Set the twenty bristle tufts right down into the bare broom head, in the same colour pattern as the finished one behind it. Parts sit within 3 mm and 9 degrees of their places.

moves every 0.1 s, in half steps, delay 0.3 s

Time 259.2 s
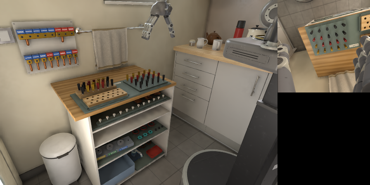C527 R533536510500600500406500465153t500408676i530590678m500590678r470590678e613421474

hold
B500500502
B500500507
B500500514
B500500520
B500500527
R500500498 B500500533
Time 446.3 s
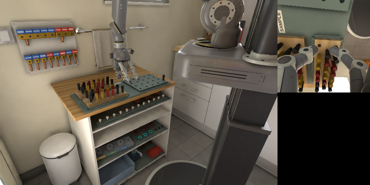C527 R483594491503600496565495424026t500475676i530622659m500524679r470623658e499446436

R588500548500490500500i500501499e547490555
R588500550500490500500
R588500550500492500500i500502498
R586500548500490498500
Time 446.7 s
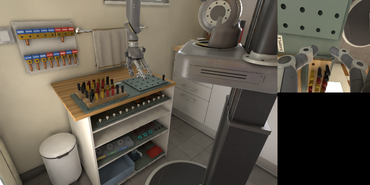C527 R503594502503600496571495429026t500475676i530623658m500524679r470624657e508444448

R586500548500490498500
R588500550500492500500
R588500550500492500500i500503497
R586500548500492500500
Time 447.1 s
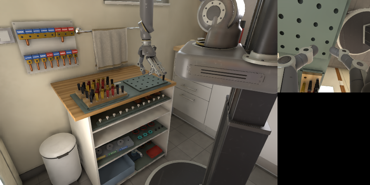C527 R520594512504600496575494434026t500475676i530623659m500524679r470624657e518444458

R580504545502494500500
R573508540
R552516528
R526522515
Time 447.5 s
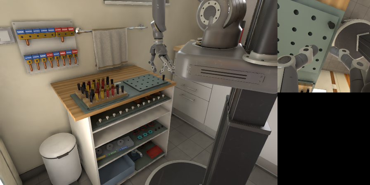C527 R540595523504600497579495439026t500475676i530623659m500524679r470624657e529446468

R509516507e510510513
hold
hold
hold
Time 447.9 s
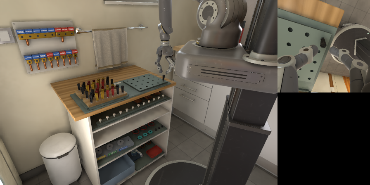C527 R547599527504600497579495439026t500475676i530622659m500524679r470624657e533449473

R498512498
R500524500t500505500i500502498m500495500
R500528500t500506500m500494500
R500526500m500494500
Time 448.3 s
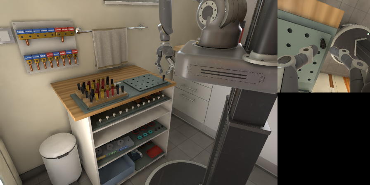C527 R547600527504600497579495439026t500475676i530622659m500524679r470624657e533449473

R500516498t500506500m500494500
Rt500506500m500494500
Rt500502499m500496498
R500496500t500502499i500500499m500494497r500495504
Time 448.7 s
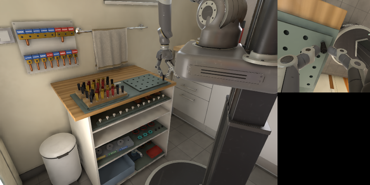C527 R547605527504600497579495439013t500481676i530621660m500517679r470624657e533453476

R500484500t500502498i500498501r500493506
R498470498i500498502r500492506
R487460493r500492506
R470458487i500501499r500493505
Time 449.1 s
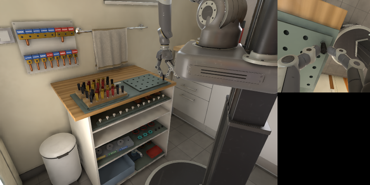C527 R547603527504600497579495439012t500481676i530618663m500517678r470621660e533452475

R439466479498506500500
R413480466498512500500
R403492459500514498500
R400498457500514498500e444498456
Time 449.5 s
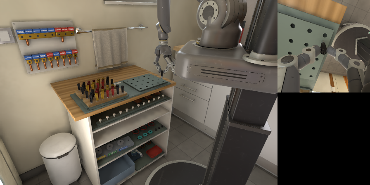C527 R537594523504600497577495436012t500481676i530614666m500516678r470612667e529446468

R400500455500512500500
R402500453500512502500
R404500451500514500500
R405500449500514500500
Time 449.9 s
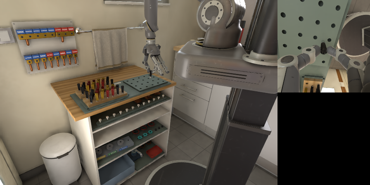C527 R518594515504600496571495429012t500481676i530613667m500516678r470612667e516445458

R407500447500512500500
R411500444500512500500
R413500442
R413502442
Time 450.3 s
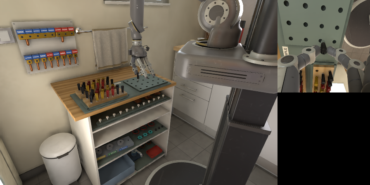C527 R494594502504600496562495422012t500481676i530613667m500516678r470612667e505447446

R419504443498500502500e475508461
R429510448e478510468
R451516463e479516478
R471520479e485516492
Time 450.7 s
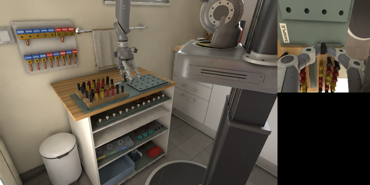C527 R475595489503600496560495420012t500481676i530613667m500516678r470612667e497449435

R489514493500500500500e494510501
R498504500
hold
hold
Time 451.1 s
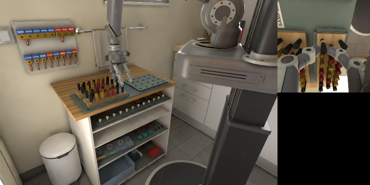C527 R469598485504600496560494420012t500481676i530613667m500516678r470612667e493452432

R500504502
R500510502
R500512502
R500510500
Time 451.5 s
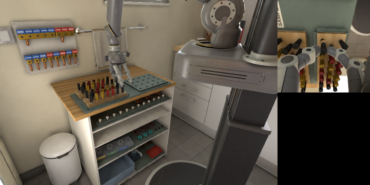C527 R469598485503600496560494420012t500481676i530613667m500516678r470612667e493452432

R500506500
hold
hold
R500506500
